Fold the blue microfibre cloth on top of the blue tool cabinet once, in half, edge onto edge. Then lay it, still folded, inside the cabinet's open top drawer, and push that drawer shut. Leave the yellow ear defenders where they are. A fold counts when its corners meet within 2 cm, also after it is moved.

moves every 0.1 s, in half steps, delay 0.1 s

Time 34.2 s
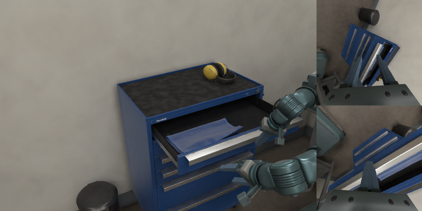C527 R588662468481589542407471520000e620606457 L545645410468561572432432527045e588606374

hold
R500498504
R494498517
R487498533
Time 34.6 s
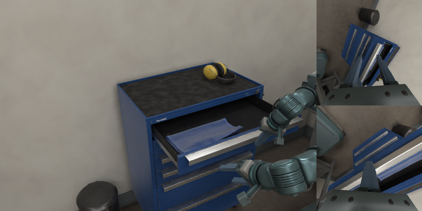C527 R587662469481589542407471520000e619606458 L544645410468561572432432528045e588606375

R481498546
R478498554
R470498567
R466498573
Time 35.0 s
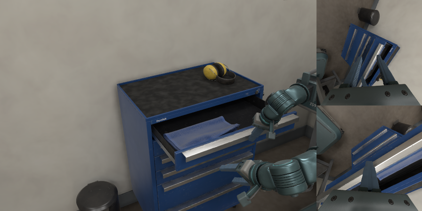C527 R582662480481589541406471520000e616606467 L545645410468561572432432528045e588606375

R466498578
R467498575
R467496575
R467496575
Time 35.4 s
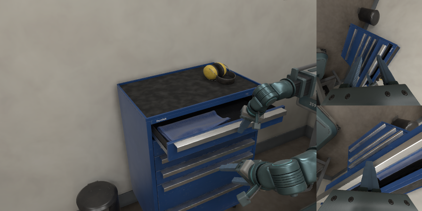C527 R576662494481589541406471520000e612606477 L544645410468561572432432528045e588606375

R467496575
R466496573
R469496570
R471498563
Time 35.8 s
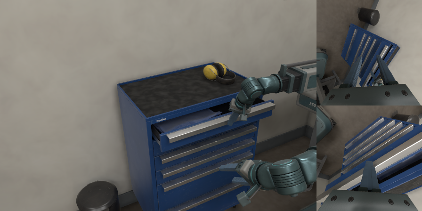C527 R568662510481589542406471520000e606606489 L544645410468561572432432528045e588606375

R477498552
R481496544
R485496538
R485496534
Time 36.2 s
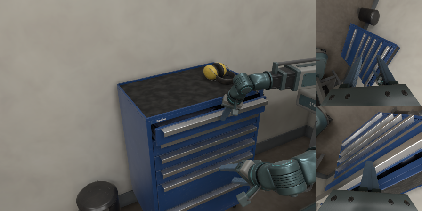C527 R563662521481589542407471520000e600606499 L544645410468561572432432527045e588606374

R487496528
R490496525
R491496521
R494496517
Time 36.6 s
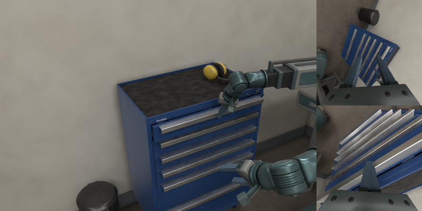C527 R561662526481589542407471520000e598606502 L544645410468561572432432527045e588606374

hold
hold
hold
hold
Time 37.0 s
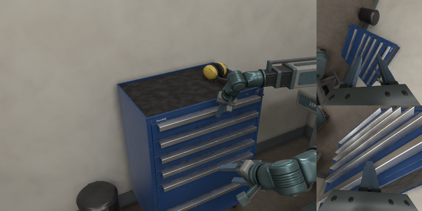C527 R560662528481589542407470520000e597606504 L544645410468561572432432527045e588606375

hold
hold
R504496499
hold
R502496499
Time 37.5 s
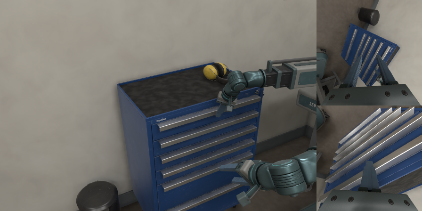C527 R560662528481589542407470520000e598606504 L544645410468561572432432527045e588606375

hold
hold
R510496481
R523496455498502501540
R532496438498502501540
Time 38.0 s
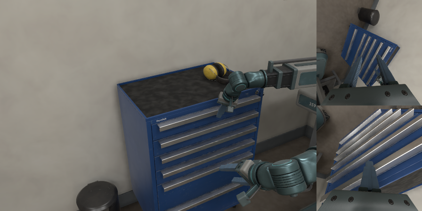C527 R561662525481589542407470520000e598606502 L544645410468561572432432527045e588606374

R533496436500500500540
R531496436499500498540
R531498436497500499540
R529498437498500501534
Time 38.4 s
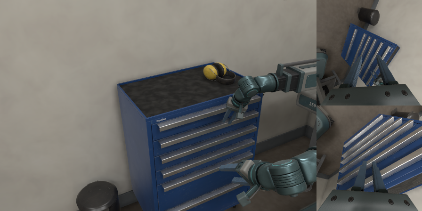C527 R569662509481589542407470521030e605606489 L544645410468561572432432528045e588606375

R530496439
R528496444
R524498456
R515498473
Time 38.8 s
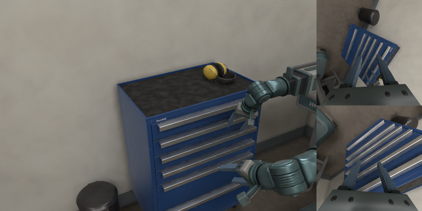C527 R574662498481588542407470521050e609606482 L544645410468561572432432527045e588606375

hold
hold
hold
R502496499
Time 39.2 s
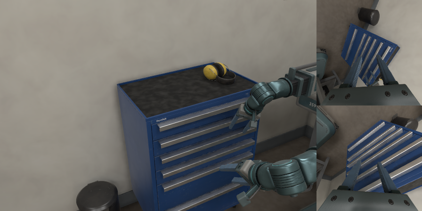C527 R575662496481589542407470521050e610606479 L544645410468561572432432527045e588606375

hold
hold
hold
hold
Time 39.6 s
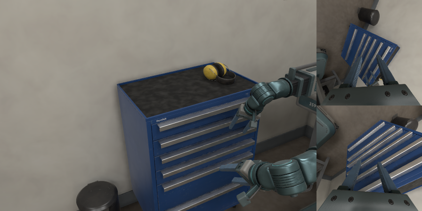C527 R575662496481589542407470521050e610606479 L544645410468561572432432527045e588606375

hold
hold
hold
hold
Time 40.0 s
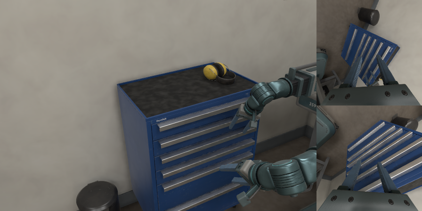C527 R575662496481589542407470521050e610606479 L544645410468561572432432527045e588606375

hold
hold
hold
hold
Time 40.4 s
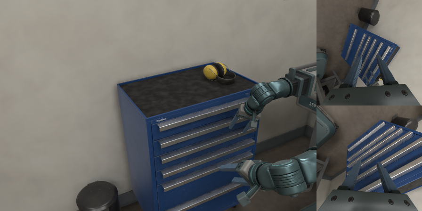C527 R575662496481589542407470521050e610606479 L544645410468561572432432527045e588606375

done
